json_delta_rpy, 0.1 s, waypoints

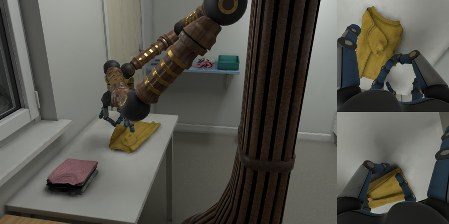R 591 -340 835, 0 0 -100, -99 -15 0, 28, tips 0 -23 179, 146 0 158, 0 25 179, -146 0 157. L 590 -110 902, 0 0 -100, 50 87 0, 0, tips 0 12 174, 116 0 177, 1 -7 172, -127 0 173. Base. Camera 85 1178 1521, 17 -91 -38, -98 -18 -1

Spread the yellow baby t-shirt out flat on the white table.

{"right": {"position": {"x": -1.0, "y": -1.0, "z": 1.9}, "rotation": {"roll": 0.0, "pitch": 0.1, "yaw": 0.2}, "grip": 0.07, "thumb": {"thumb_x": 0.0, "thumb_y": 8.2, "thumb_z": 0.0}, "index": {"index_x": 0.3, "index_y": 0.0, "index_z": -0.4}, "middle": {"middle_x": 0.0, "middle_y": -7.9, "middle_z": 0.1}, "ring": {"ring_x": 0.6, "ring_y": 0.0, "ring_z": 0.7}}, "left": {"thumb": {"thumb_x": 0.0, "thumb_y": -14.7, "thumb_z": -9.9}, "index": {"index_x": 0.3, "index_y": -0.1, "index_z": -0.7}, "middle": {"middle_x": -0.2, "middle_y": 20.7, "middle_z": -15.4}, "ring": {"ring_x": -2.3, "ring_y": 0.0, "ring_z": -1.6}}, "base": {"forward": -0.3, "left": -0.5, "turn_left": 0.0}}
